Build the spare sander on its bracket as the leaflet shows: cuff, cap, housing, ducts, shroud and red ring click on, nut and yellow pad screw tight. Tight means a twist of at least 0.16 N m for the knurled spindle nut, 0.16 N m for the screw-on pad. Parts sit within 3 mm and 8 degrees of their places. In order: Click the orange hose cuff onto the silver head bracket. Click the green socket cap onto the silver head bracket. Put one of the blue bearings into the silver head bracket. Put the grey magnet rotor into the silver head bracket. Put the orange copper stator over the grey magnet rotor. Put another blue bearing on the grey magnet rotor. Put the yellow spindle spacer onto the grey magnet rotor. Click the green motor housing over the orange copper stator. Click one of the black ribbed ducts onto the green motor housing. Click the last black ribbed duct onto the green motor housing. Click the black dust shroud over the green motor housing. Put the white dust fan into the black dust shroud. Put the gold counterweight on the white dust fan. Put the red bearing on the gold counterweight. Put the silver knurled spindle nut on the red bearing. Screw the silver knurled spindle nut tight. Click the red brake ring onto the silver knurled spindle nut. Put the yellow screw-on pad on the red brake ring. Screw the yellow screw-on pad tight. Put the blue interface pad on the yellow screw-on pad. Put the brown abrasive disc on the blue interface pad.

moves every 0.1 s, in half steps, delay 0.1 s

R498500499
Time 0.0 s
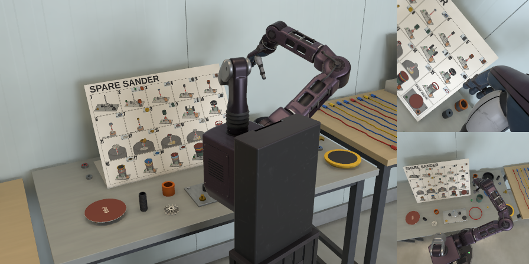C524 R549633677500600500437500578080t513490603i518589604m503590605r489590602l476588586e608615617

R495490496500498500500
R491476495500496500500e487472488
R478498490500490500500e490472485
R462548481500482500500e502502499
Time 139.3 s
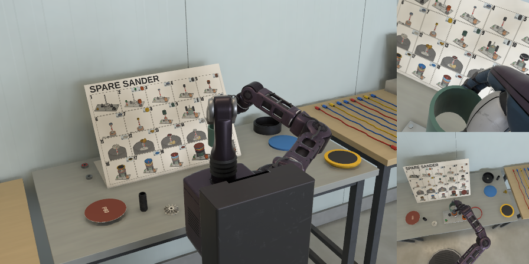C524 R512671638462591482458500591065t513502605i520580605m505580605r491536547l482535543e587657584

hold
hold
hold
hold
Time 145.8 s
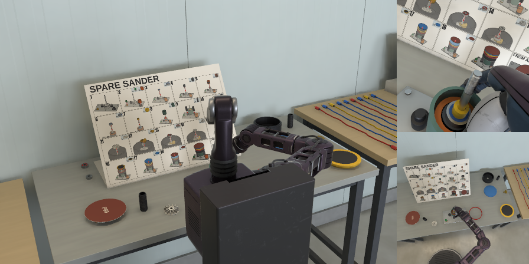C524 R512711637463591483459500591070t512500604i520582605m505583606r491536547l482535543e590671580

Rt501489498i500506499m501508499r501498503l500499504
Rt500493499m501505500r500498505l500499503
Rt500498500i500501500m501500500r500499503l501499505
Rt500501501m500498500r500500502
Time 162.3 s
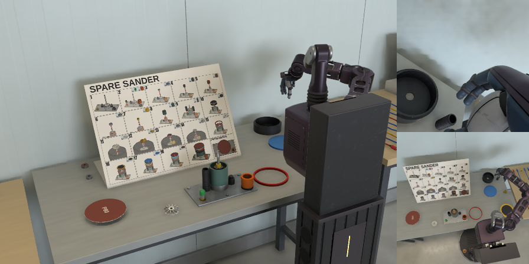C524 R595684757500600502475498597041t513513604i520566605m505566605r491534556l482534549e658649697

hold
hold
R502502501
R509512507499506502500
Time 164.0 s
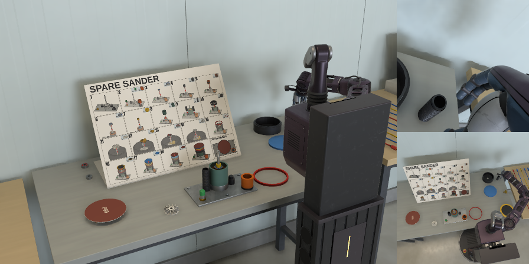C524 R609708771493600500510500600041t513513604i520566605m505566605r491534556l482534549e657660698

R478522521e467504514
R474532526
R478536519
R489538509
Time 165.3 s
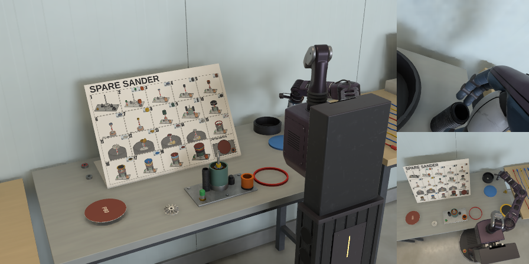C524 R604719777493600501510500600039t513513604i520565605m505566605r491534556l482533549e648665701

Rt500504500i500495500m500495500
Ri500496500m500495500
Rt500503500i500496500m500495500
Rt500504500i500496500m500495500
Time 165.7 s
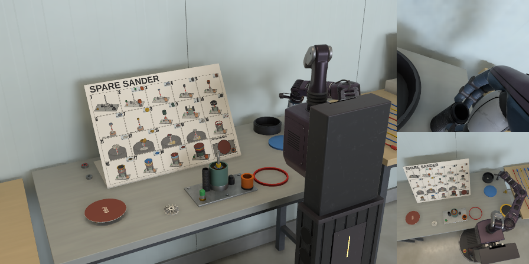C524 R604719777493600501510500600026t513519604i520558605m505558605r491534556l482533550e648665701

Ri500496500m500495500
Rt500499500i500495500m501500500
Rt500504499i500499500m500498499
Rt501513497i499496499m500495498r500500498l500500498
Rt502521494i499494497m499491496
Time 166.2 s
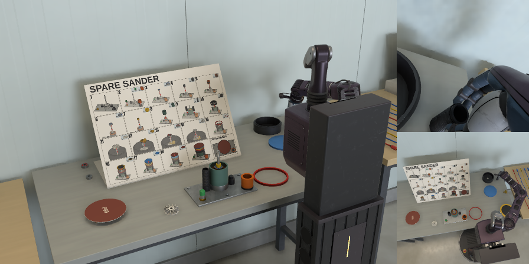C524 R604719777493600501510500600024t513519605i520554606m506556605r491534556l482533550e648665701

Rt501515496i499494498m500493497r500500497
Ri499492498m500492497l501500498
Rr500500498
Rr500500498l501500498
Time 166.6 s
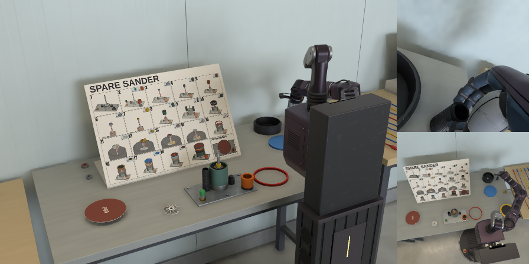C524 R604719777493600501510500600021t513522604i520555605m505555605r492533553l482533548e648665701

Rr500500498l500500498
R499494498
R494468490500498500500i499493498r500500498l500500498
R487436480500496500500
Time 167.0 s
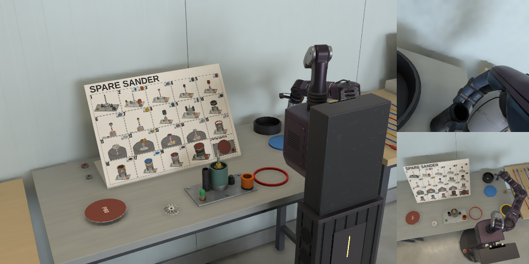C524 R604719777493600501510500600021t513521604i520555605m505555605r492533551l482533546e648665701

R473418455502492501500
R458418433500490500500t501515496m499492497r500501498l500501499
R450430418500488500500t501518495i498491497m499491497e524460490
R445442412500488500500t502520494i498490497m499490496e514468494
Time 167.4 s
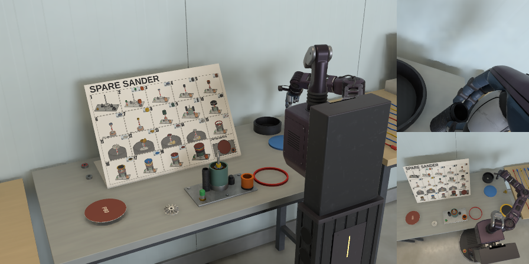C524 R600705769493600501505499600021t513522604i520555605m505555605r492533549l482533544e653659700

R442464407498486499500r500501499l500501499e510472494
R441484405498484499500e501466496
R451500422498488499500t502520494e497464497
R465502445498492499500e492478500
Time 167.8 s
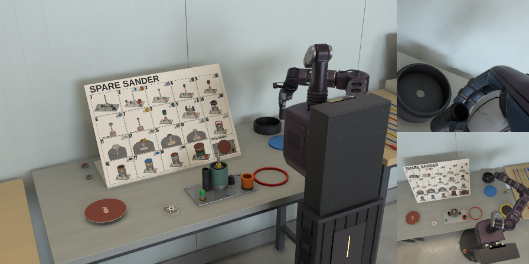C524 R589697752493600501496499600020t513522604i520555605m504555605r492535548l482535543e655652699

R481502470e498490499
R492502485t501514496i499493498m501493498r500501499
hold
R499498498
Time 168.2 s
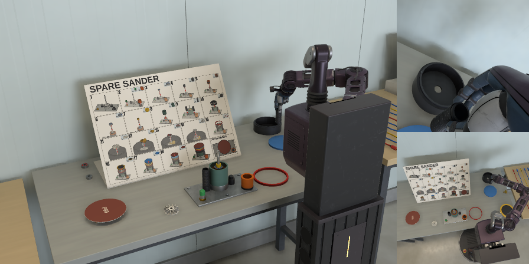C524 R584698745493600500492500600020t513522604i520555605m504555605r492535547l482535543e653649699

hold
B497502503
B489507514
B476515528
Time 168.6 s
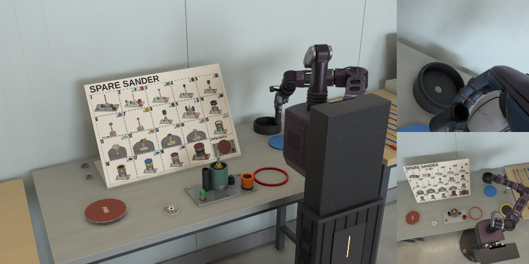C524 R584698744493600499492500600021t513522604i520555605m505555606r492536547l482535543e653649699

B464523542
B454529553
B449531561
B446532564
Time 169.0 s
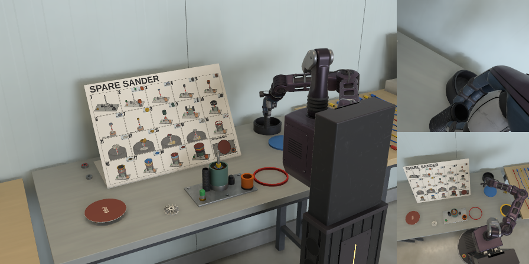C524 R566698726494600499481500598021t513522604i520555605m505555606r492536547l482535543e640649689

B448531561
B452529556
B461524546
B473517533
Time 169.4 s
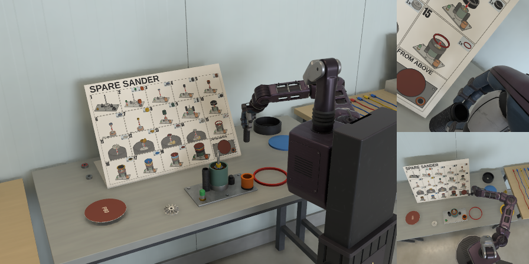C524 R542698694494600498464500593021t513522604i520555605m505555606r492536547l482535543e621649670

B485510519
hold
hold
hold
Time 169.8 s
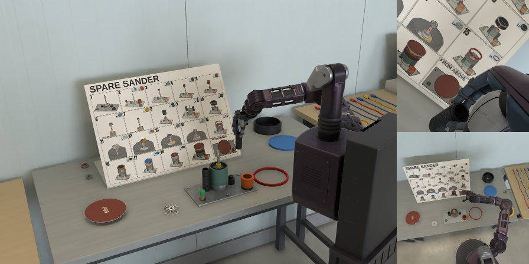C524 R534697681494600498458500591021t513522604i520555605m505555606r492536547l482535543e615649662

hold
hold
R497500482500498500500e501488498
R494504467500496500500e499484498
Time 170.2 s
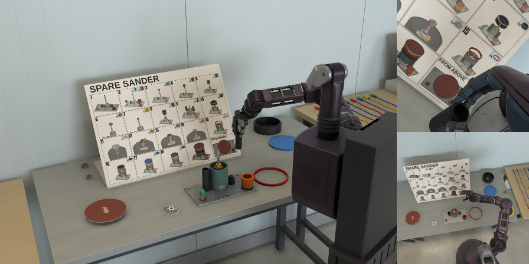C524 R534698682494600497459500591021t513522604i520555605m505555606r492536547l482535543e615649662

R490508439500492500500e491474495
R486510415500490500500e481474495
R481512397500486500500e469472493
R480514393500486500500t501515496i499492498m499491497e461472491
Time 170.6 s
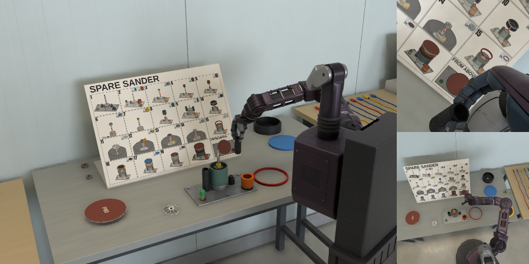C524 R532700671494600497454500589021t513522604i520555605m505555606r492536547l482535543e612645662

R481514397500486500500e452466487
R483514404500488500500t501516495i499491497e448466484
R488510424500490500500t502518495m500490496
R492506448
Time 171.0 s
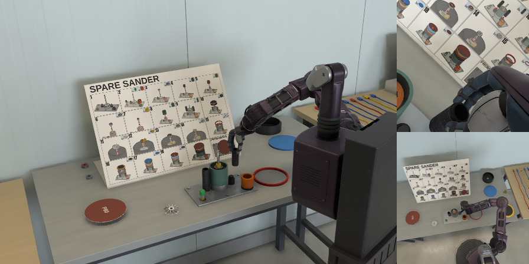C524 R528703651494600497446499584020t513522604i520555605m504555606r492536547l482535543e603638659

R496502476498496499500t502519494i499491497
R498500491t501514496i499493498m500493497r499501500
hold
hold
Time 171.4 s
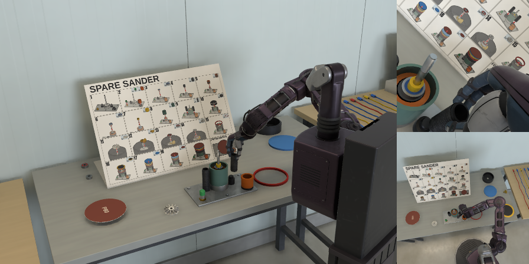C524 R527703645494600496444500583020t513522604i520554605m505554605r492536547l482535543e600637658

R491506493501500498500e487496496
R486512490503500497500e470492490
R482518489503500497500e466490489
R484520489503500497500e470494490
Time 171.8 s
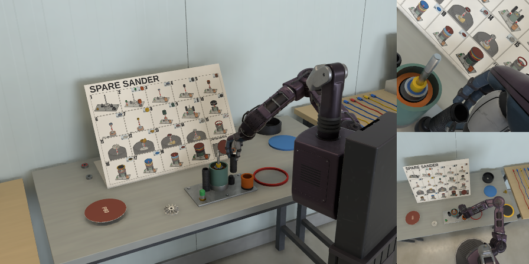C524 R526705644495600497444500583020t513521604i520554605m505554605r491536547l482535543e597637658

R491520493e479502494
R497518495
R501512498
R501508498
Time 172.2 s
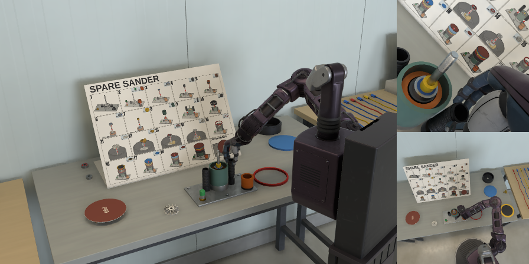C524 R524708643497600498444500583020t513521604i520554605m505554605r491536547l482535543e592637656

hold
hold
hold
R499502498t501521494i498490497m500490496
R499504498t502523492i498489496m500489495
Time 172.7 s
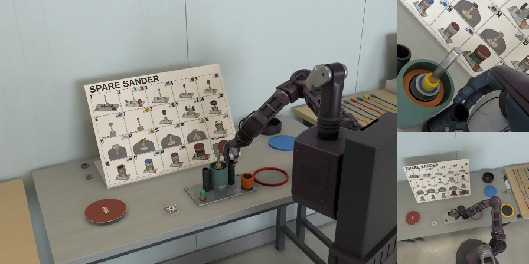C524 R524710643497600498444500583020t513521604i520554605m505554605r491536547l482535543e592637656

R501508496t502524492i498488496m500488495
R501512496
R501516498t502524492
R501518498
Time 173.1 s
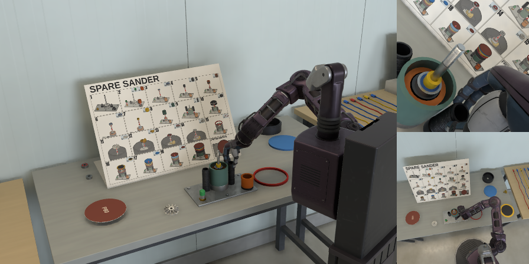C524 R524711643497600498444500583020t513522604i520554605m505554605r491536547l482535543e592639657

R501518496t502527490i498486496m500487495
R501520498t503530488i498485495m500485494
Rt503532486i497483493m499483492
Rt504533486i497484494
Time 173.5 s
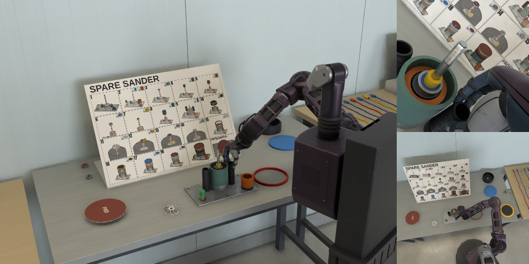C524 R524712643496600498444499583019t513522604i520554605m505555605r491536547l482535543e591639657

hold
hold
hold
R503514497
R502510499
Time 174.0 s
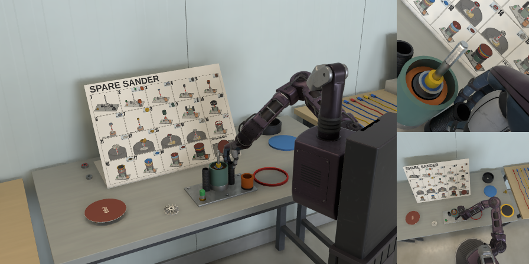C524 R524712643496600498443499582019t512523604i519554605m502554605r491536547l482535543e591640657

R501504498
R501496498
R501494496
R501492496
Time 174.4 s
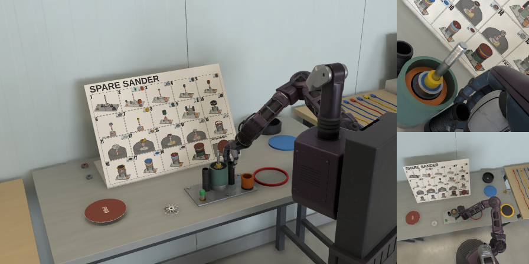C524 R524712643496600498443500582019t512523604i519554605m502554605r491536547l482535543e591639657

hold
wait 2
Rt502517495i499491498m501491497
Rt500499500i500499500m500499500
R501496498t500498500i500502500m500502500
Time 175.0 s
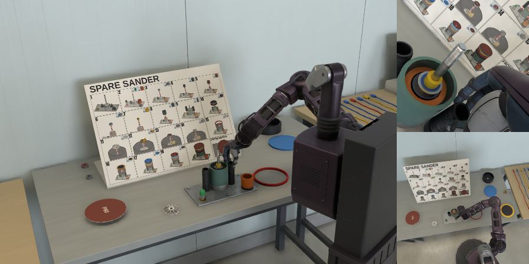C524 R524712643497600498443500582019t512523604i519555605m502555605r491536547l482535543e592639657

Rt500496500i500504500m499504500
Rt500491499i500510499m500510499r500500501l500500501
Rt500491500i500510500m502510500r500498505l501498502
Rt500494500i500505500m503506500r500499503l500499504
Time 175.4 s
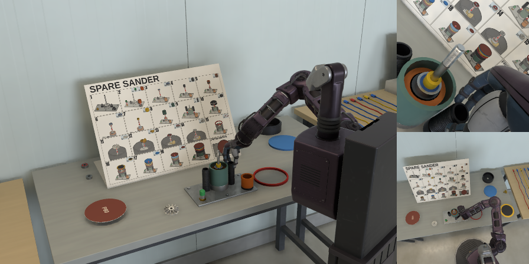C524 R524711643497600498444500583029t512518604i519560606m502559605r491536547l482535543e592639657

Rt500499500r500498505l500499503
Rr500500503
Rl500500501
R502488501i501500500r500500502l501500501
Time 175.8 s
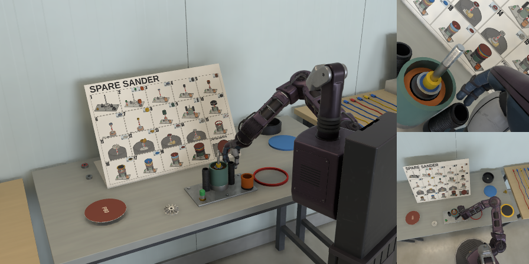C524 R524711643497600498444500583040t512513604i519565606m505566605r491534552l481533546e592639657

R506464510502502501500l501500501e518474497
R518458534506508502500l501500501e535472501
R531478567510514501500m501500500r500500501l500500501e547490509
R541500592514516502500l500500501e556510515
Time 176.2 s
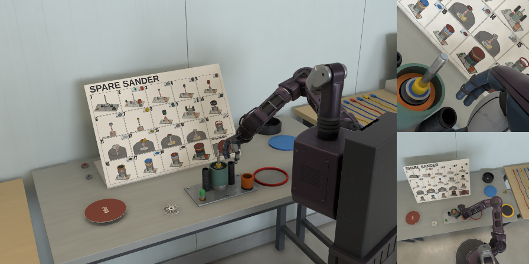C524 R526706646496600499445498584039t512513604i520565606m505566605r491534554l482533548e595635657

R547510602516518502500l500500501e558516516
R547510602516518502500l500500501e555518513
R547510602516518502500e551522512
R545510601516518502500e545520508
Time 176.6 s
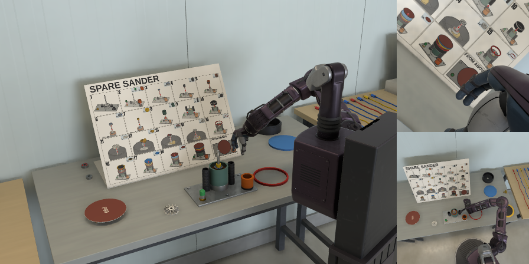C524 R534707666495599509456490589039t512513604i520565606m506566605r491534555l482533549e606638659

R545510601518520503500l501500501e540520507
R545508601518520503500e542530507
R547508602518518503500e539540509
R547510602515518504500e542544507
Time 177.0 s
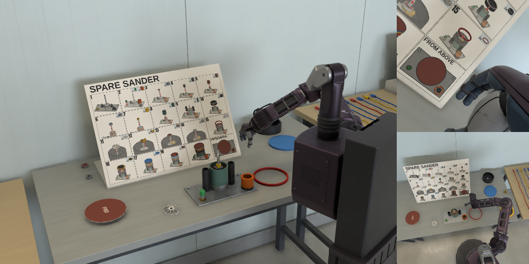C524 R543709688495598521468479592039t512513604i520565606m506566605r491534555l482533550e615642661

R547510602515518504500e529544506
R545510601516518502500e524544504
R544508603518520503500e513542504
R545510601518520503500e503534503
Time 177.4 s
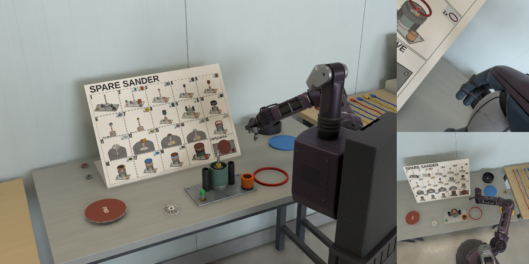C524 R553711709497595531480469593039t512513604i520565606m506566605r491534555l482533550e621651662

R545508601517518505500e495526503
R545508601518518503500e485520502
R543508601518518503500
R541510598516518502500
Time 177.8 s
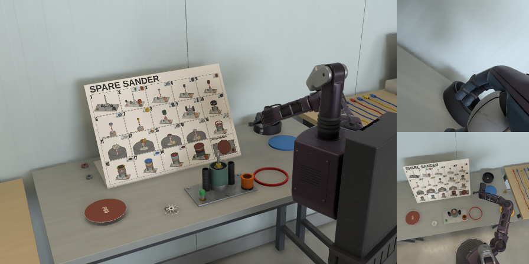C524 R563713730500591542493459591039t512513604i520565606m506566605r491534555l482533550e621656663

R541510598515518504500
R535508584513516504500
R525504561512512503500
R513500535508506502500
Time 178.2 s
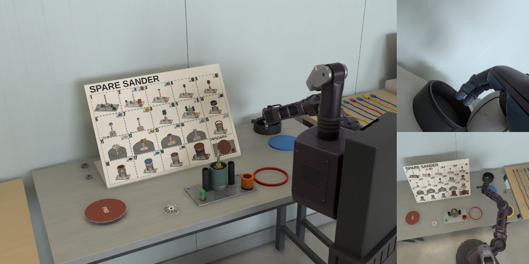C524 R571715749504587549503451587039t512513604i520565606m506566605r491534555l482533550e613663663

R505498514
hold
R499496498502500501500
hold
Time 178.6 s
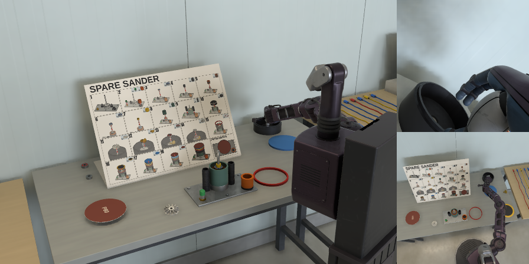C524 R573716756505585552507447585039t512513604i520565606m506566605r491534555l482533550e609666663

hold
R502516499t500505501i500495500m500495500
R506534502t501505500i499496499m500497499
R506548502t500504500i500496500m500496500
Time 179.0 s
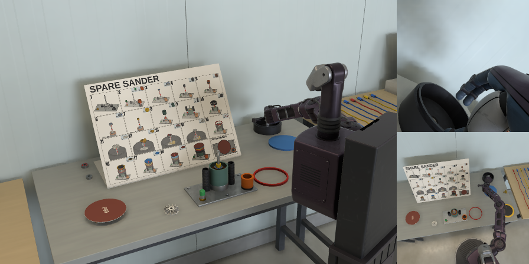C524 R573717756504585553507447584038t512514604i520564606m506565605r491534555l482533550e609667663

R502552499t501507499i499495499m500496499
R503542497t500499500i500501500m499500500
R501528498t500499500i500501500m499500500
R501514498
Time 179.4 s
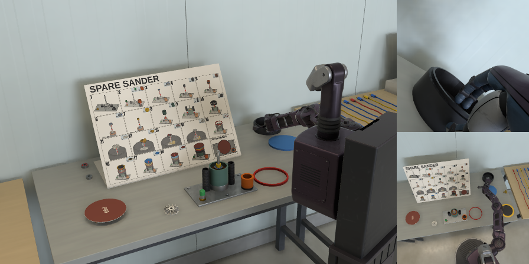C524 R574727756505585553507447585026t513520604i519559605m505560605r491534555l482533550e605674661

hold
Rm501500500
hold
hold
Rt501510501i499496501m498495501
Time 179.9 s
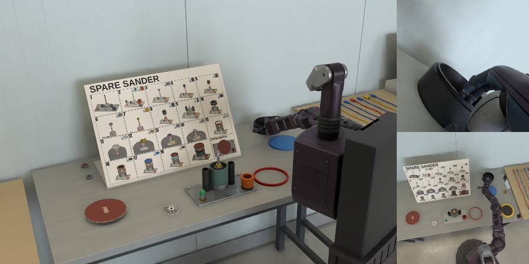C524 R574729756505585553507447584030t513518604i520561605m505561605r491534555l482533550e604676661

Rt501515498i499491498
Rt502517497i499491498m498495501
Rt503518495i499491498m499494499
Rt503517495i499491497m500493499
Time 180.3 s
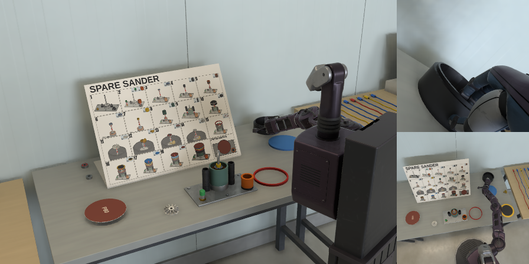C524 R574729756505585553507447584010t514532603i519553604m503556606r491534555l482533550e604676661

Rt502518493i499491497m500493498
Rt502518491m500493498
Rt501518491m500493497
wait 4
R501494496
hold
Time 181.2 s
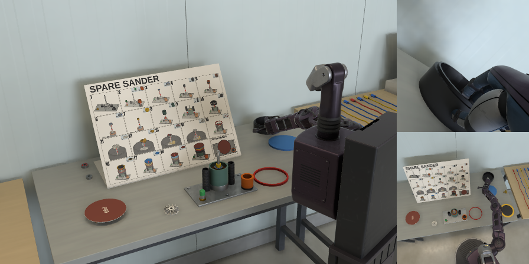C524 R574729756505585553507447585003t514537602i518553604m503552606r491534555l482533550e604676661

hold
hold
R499478496e505480504
R499454496e514462510
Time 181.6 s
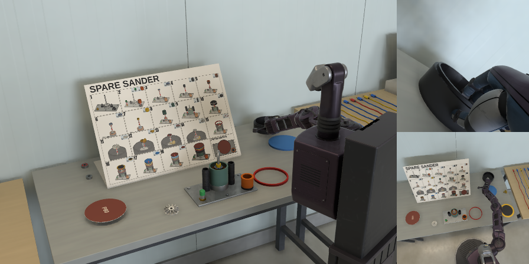C524 R574728756505585553507447585003t514537602i518553604m503552606r491534555l482533550e604676661

R501420498
R502394494
R497384487500496500500
R493386473500490500500
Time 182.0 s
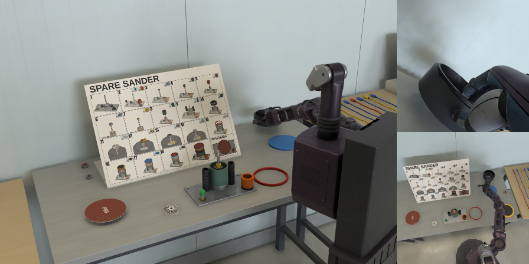C524 R574715756505585553507447585003t514537602i518554604m503552606r491534555l482533550e610666663

R485396456502482501500e565436497
R478406438502474501500e573442491
R472416422502468501500
R469422410501462498500
